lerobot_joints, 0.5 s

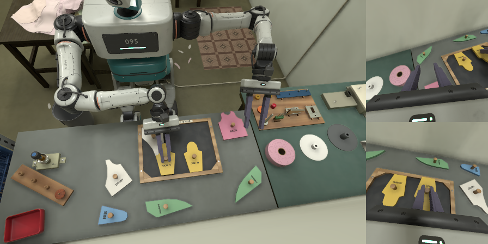R joints 82 -1 -84 90 -141 92 84, 557 90 48, 69 4 -72, 5 -100 0, 16. L joints 94 98 -78 118 -94 55 14, 499 429 157, 75 -13 -65, -17 -98 0, 45. Torso joints 223. Base. Camera 780 89 805, -44 11 -89, 13 99 5
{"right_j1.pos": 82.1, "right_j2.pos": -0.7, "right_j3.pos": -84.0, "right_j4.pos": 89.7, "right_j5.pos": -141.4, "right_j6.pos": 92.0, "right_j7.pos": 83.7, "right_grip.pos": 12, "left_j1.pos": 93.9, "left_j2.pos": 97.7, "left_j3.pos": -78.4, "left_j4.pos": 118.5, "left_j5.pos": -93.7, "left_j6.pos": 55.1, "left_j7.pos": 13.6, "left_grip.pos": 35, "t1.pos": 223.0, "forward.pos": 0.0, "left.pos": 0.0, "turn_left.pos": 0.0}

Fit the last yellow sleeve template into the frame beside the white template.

{"right_j1.pos": 81.5, "right_j2.pos": -0.5, "right_j3.pos": -84.4, "right_j4.pos": 90.0, "right_j5.pos": -142.0, "right_j6.pos": 91.8, "right_j7.pos": 84.1, "right_grip.pos": 0, "left_j1.pos": 93.9, "left_j2.pos": 97.7, "left_j3.pos": -78.3, "left_j4.pos": 118.5, "left_j5.pos": -93.7, "left_j6.pos": 55.1, "left_j7.pos": 13.6, "left_grip.pos": 35, "t1.pos": 223.1, "forward.pos": 0.0, "left.pos": 0.0, "turn_left.pos": 0.0}
